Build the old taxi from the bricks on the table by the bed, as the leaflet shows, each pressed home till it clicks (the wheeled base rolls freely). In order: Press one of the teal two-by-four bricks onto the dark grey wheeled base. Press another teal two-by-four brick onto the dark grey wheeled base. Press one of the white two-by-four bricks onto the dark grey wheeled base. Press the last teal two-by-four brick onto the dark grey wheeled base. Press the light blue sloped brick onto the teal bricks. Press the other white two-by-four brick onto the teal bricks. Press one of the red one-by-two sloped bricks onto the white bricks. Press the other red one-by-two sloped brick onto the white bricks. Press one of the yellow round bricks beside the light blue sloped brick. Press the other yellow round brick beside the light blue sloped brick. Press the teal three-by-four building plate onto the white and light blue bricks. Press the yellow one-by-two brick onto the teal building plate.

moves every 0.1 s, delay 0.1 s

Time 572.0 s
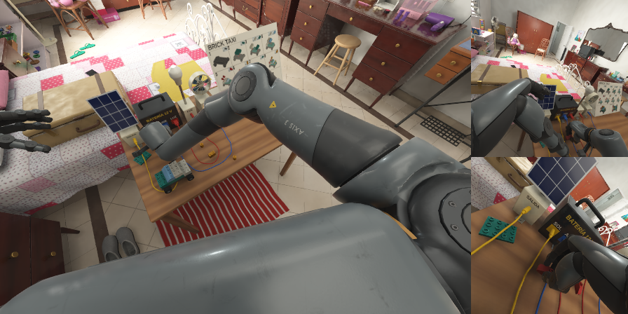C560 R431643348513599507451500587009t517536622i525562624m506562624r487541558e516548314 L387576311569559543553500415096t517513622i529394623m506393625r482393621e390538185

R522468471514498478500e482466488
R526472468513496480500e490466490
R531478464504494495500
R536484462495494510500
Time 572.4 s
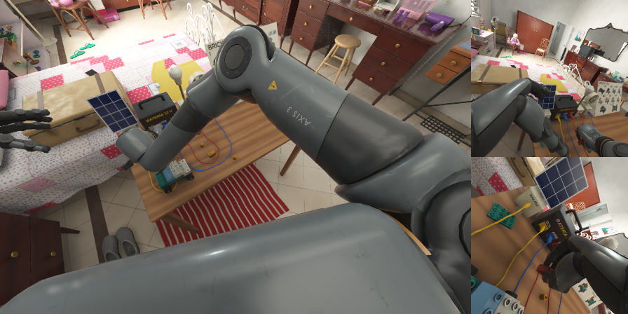C560 R440631338536590525448497586009t517536622i525562624m506562624r487542557e512536311 L387576312569559543553500415096t517513622i529394623m506393625r482393621e390538185

R537488461488495519500
R534494462486497521500
R523507472489499516500e537503515
R511517484493500508500
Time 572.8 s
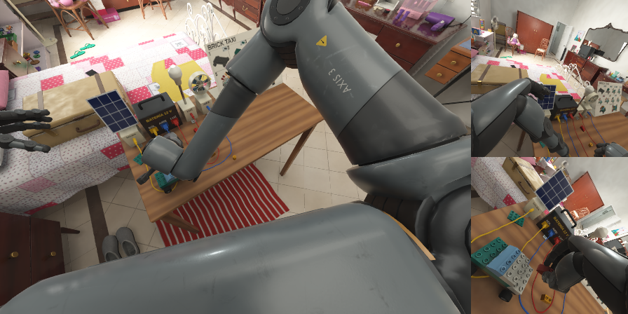C560 R455626320510599513442495582009t517536622i525562624m506562624r487542557e534527322 L387576311569559543552500415096t517513622i529394623m506393625r482393621e389538185

R503514493497500503500
hold
R501500500499500500500
hold
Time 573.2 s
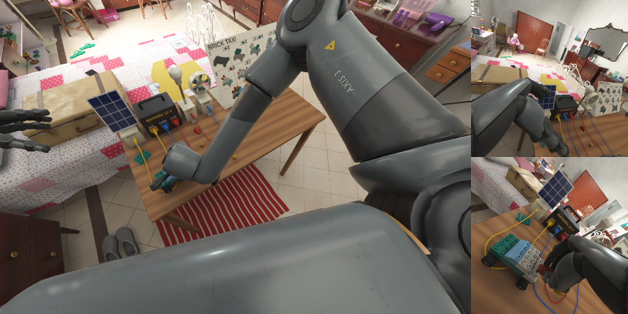C560 R457630318505599509443495582009t517536622i525562624m506562624r487542557e537529323 L387576311569559543553500415096t517513622i529394623m506393625r482393621e390538185

hold
hold
hold
hold
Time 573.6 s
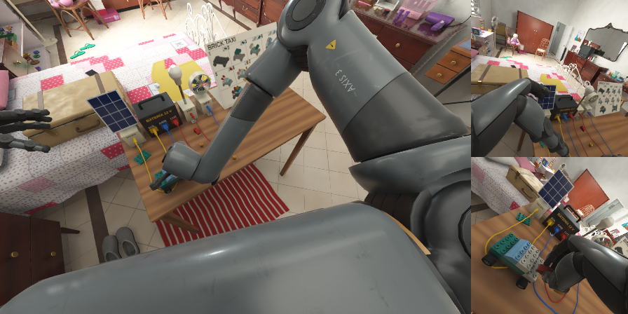C560 R457630318505599509443496582009t517536622i525562624m506562624r487542557e536529323 L387576311569559543553500415096t517513622i529394623m506393625r482393621e390538185

R499508499501499500500
R498515498
R498516497
R497513498
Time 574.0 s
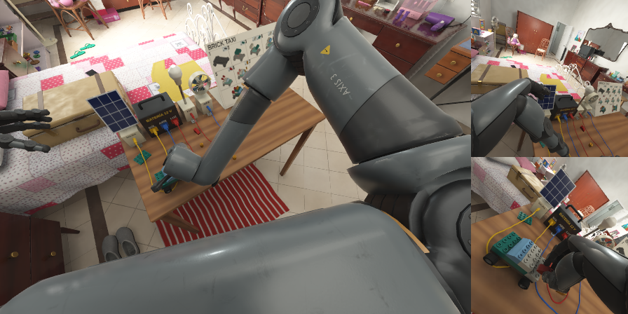C560 R456634317505599509442495581009t517536622i525562624m506562624r487542557e534533323 L387576311569559543553500415096t517513622i529394623m506393625r482393621e390538185

R498508499
R500503499
hold
R501500500500499500500
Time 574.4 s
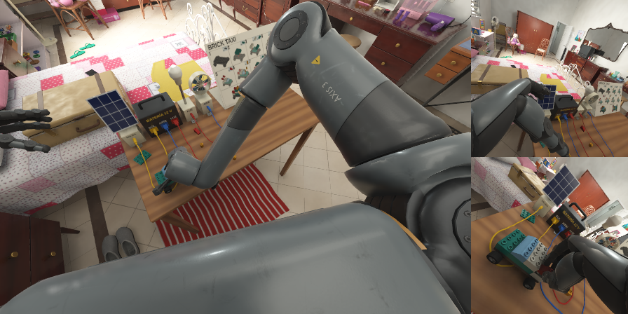C560 R456637317505599509442495581009t517536622i525562624m506562624r487542557e534535323 L387576311569559543553500415096t517513622i529394623m506393625r482393621e390538185

hold
R500499500
hold
hold
